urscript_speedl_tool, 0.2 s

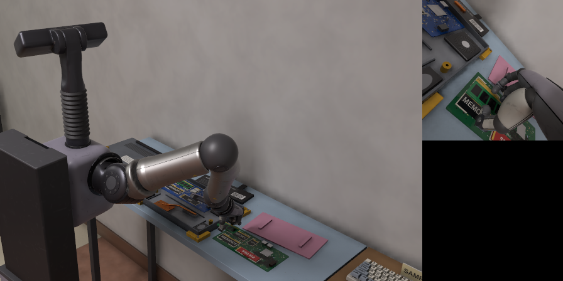R 81 946 1367, -7 100 7, 70 0 71, 15, tips 14 20 91, 14 58 92, 5 37 54, -8 36 48. Base. Camera 991, 1 43 90, 100 -3 0

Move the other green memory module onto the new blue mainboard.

speedl(in_tool([0.196, 0.049, 0.018, -0.07, 0.00, -0.02]), a=5)
rq_move(255)
set_thumb([0.000, 0.000, 0.000])
set_index([0.000, 0.000, 0.000])
set_middle([0.000, 0.000, 0.000])
set_ring([0.000, 0.000, 0.000])
set_base([0.000, 0.000, 0.00])
